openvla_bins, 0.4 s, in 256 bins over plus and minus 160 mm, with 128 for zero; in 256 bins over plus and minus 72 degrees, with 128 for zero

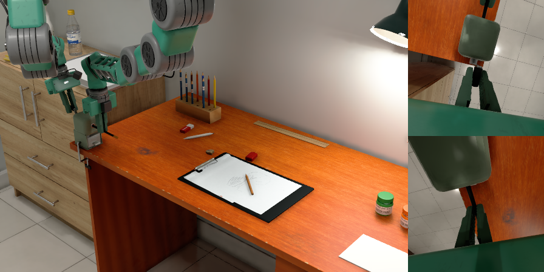R -350 -11 2071, 2 90 45, 67 -34 66, 7. L -469 -83 2140, 27 93 23, -68 35 -65, 15. Base. Camera 998, -1 -89 -45

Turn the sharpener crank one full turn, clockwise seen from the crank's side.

128 128 128 128 128 128 0 116 154 127 128 128 128 0 128 128 128
